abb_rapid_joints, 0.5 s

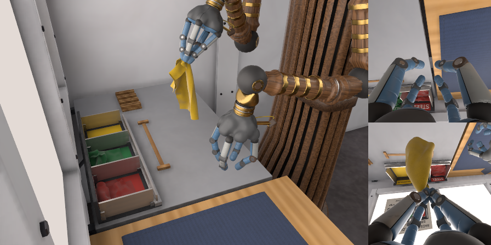R joints -30 2 -13 139 -16 -109 -13, 495 31 398, 55 14 -83, 56 68 48, 0, tips 0 -10 183, 9 1 183, -2 10 183, -13 2 182. L joints -41 -19 41 120 13 -95 -48, 467 310 141, 17 -2 -98, -59 80 -12, 44, tips 0 32 178, 31 0 179, 0 -32 179, -32 0 179. Torso joints 605. Base. Camera 867 998 794, -29 -79 -54, -94 35 -2
T_ROB_R: MoveAbsJ [-29.6,2.0,-12.6,139.2,-16.0,-109.5,-12.8], vmax, fine, tool0;
T_ROB_R: g_MoveTo 0.1;
T_ROB_R: Set_thumb [0.0,-9.6,182.8];
T_ROB_R: Set_index [8.8,1.0,183.3];
T_ROB_R: Set_middle [-1.5,10.1,182.8];
T_ROB_R: Set_ring [-13.3,2.2,182.1];
T_ROB_L: MoveAbsJ [-40.9,-19.4,41.3,120.4,13.4,-95.2,-48.1], vmax, fine, tool0;
T_ROB_L: g_MoveTo 43.8;
T_ROB_L: Set_thumb [0.0,31.8,178.5];
T_ROB_L: Set_index [31.3,-0.4,178.7];
T_ROB_L: Set_middle [-0.1,-31.6,178.7];
T_ROB_L: Set_ring [-31.6,0.2,178.8];
Set_torso [605.0];
Set_base [0.0,0.0,0.0];

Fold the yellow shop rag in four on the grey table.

T_ROB_R: MoveAbsJ [-29.6,2.0,-12.6,139.2,-16.1,-109.5,-12.8], vmax, fine, tool0;
T_ROB_R: g_MoveTo 0.0;
T_ROB_R: Set_thumb [0.0,11.1,171.1];
T_ROB_R: Set_index [-17.8,-0.1,168.4];
T_ROB_R: Set_middle [0.5,-15.8,166.9];
T_ROB_R: Set_ring [13.2,-0.1,166.6];
T_ROB_L: Set_thumb [0.0,31.9,178.5];
T_ROB_L: Set_index [31.4,-0.4,178.7];
T_ROB_L: Set_middle [-0.1,-31.7,178.7];
T_ROB_L: Set_ring [-32.1,0.2,178.9];
Set_base [0.0,-0.2,0.0];
